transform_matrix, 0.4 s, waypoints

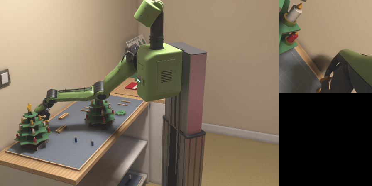R 547 -563 67, -16 -25 -95, 79 -61 3, 1, tips 18 34 106, 19 57 108, 6 44 65, -10 41 58. Base. Camera 691 1252 949, -37 -85 -38, -91 41 -1
matrix: 0.589 0.791 -0.162 0.547 0.750 -0.611 -0.253 -0.563 -0.299 0.027 -0.954 0.067; gripper: 0.001; thumb: 0.018 0.034 0.106; index: 0.019 0.057 0.108; middle: 0.006 0.044 0.065; ring: -0.010 0.041 0.058
base: 0.000 0.000 0.000

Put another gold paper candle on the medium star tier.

matrix: 0.504 0.851 -0.147 0.532 0.792 -0.523 -0.315 -0.490 -0.345 0.043 -0.938 0.139; gripper: 0.000; thumb: 0.018 0.037 0.105; index: 0.019 0.053 0.106; middle: 0.006 0.045 0.065; ring: -0.010 0.042 0.057
